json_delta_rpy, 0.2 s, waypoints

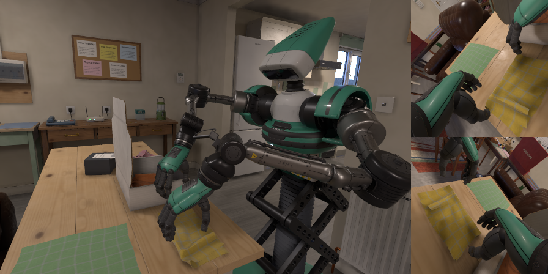R 556 20 892, -9 -3 -100, 90 43 -9, 58, tips 15 10 124, 21 83 126, 4 83 126, -13 84 122, -28 86 110. L 601 207 890, -12 -5 -99, -89 44 9, 58, tips 15 -10 124, 21 -83 126, 4 -83 125, -12 -84 122, -28 -86 109. Base. Camera 796 638 1205, -47 -86 -21, -88 47 3

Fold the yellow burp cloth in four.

{"right": {"position": {"x": -15.7, "y": 7.1, "z": 1.3}, "rotation": {"roll": -1.6, "pitch": -2.2, "yaw": 12.8}, "thumb": {"thumb_x": 0.0, "thumb_y": -0.1, "thumb_z": 0.0}, "index": {"index_x": 0.0, "index_y": 0.2, "index_z": 0.0}, "middle": {"middle_x": 0.0, "middle_y": 0.1, "middle_z": 0.0}, "ring": {"ring_x": 0.0, "ring_y": 0.2, "ring_z": 0.0}, "little": {"little_x": 0.0, "little_y": -0.1, "little_z": 0.0}}, "left": {"position": {"x": 0.8, "y": -4.8, "z": 2.0}, "rotation": {"roll": 2.4, "pitch": -2.9, "yaw": -12.8}, "grip": 0.60, "thumb": {"thumb_x": 0.1, "thumb_y": 0.0, "thumb_z": 0.0}, "index": {"index_x": 0.0, "index_y": -0.2, "index_z": 0.0}, "middle": {"middle_x": 0.0, "middle_y": -0.1, "middle_z": 0.0}, "ring": {"ring_x": 0.0, "ring_y": -0.7, "ring_z": 0.0}, "little": {"little_x": 0.1, "little_y": -0.1, "little_z": 0.0}}, "base": {"forward": 0.1, "left": 0.4, "turn_left": 0.0}}
